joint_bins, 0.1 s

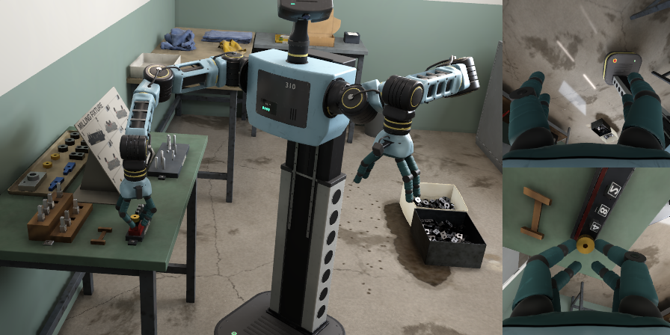R joints 89 22 -110 65 -82 71 69, 570 -140 70, 0 0 -100, -89 46 0, 23, tips 19 -20 131, 19 19 131, -19 16 130, -19 -15 130. L joints 33 120 -25 111 -62 91 -84, 329 473 318, 0 0 -100, 0 -100 0, 112, tips 19 66 131, 19 -66 131, -19 -66 131, -19 66 131. Torso joints 761. Base. Camera 1428 949 867, -71 -57 -41, -64 76 5

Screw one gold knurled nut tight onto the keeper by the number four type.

127 126 128 123 129 129 154 37 128 133 128 128 124 126 128 125 126 128 132 126 128 128 128 128 128 128 128 255 128 128 128 128 128 128 128 128 128 128 128 128 128 128 128 128
